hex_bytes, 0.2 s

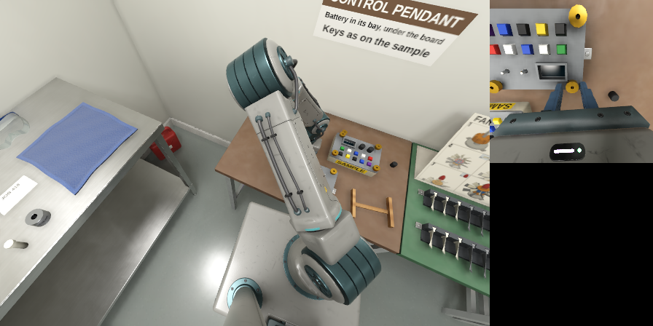R 225 716 420, 0 100 0, -93 0 37, 33. Base. Camera 785, 0 88 47, 100 0 0

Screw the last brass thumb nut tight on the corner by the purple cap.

74C78C6F280180057AB3B800800800
